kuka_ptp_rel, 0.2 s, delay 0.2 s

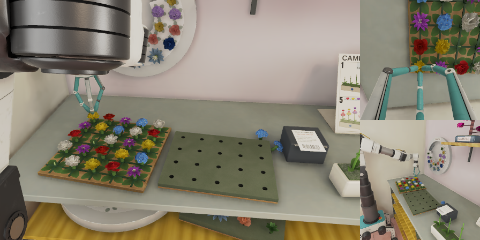R joints 70 -3 -83 52 69 -83 -88, 666 82 72, 0 0 -100, -80 60 0, 10, tips 0 -12 199, 10 6 199, -9 6 199. Torso joints 422. Base. Camera -250 -329 604, 85 7 -52, 9 -100 1

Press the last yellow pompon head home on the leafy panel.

PTP_REL {A1 -0.24, A2 -0.53, A3 -0.13, A4 -1.27, A5 -0.04, A6 0.51, A7 -0.62}
GRIP(11.7)
SET_thumb({thumb_x 0.0, thumb_y -0.1, thumb_z -0.9})
SET_index({index_x 0.5, index_y 0.9, index_z 1.1})
SET_middle({middle_x -0.2, middle_y -0.4, middle_z 1.0})
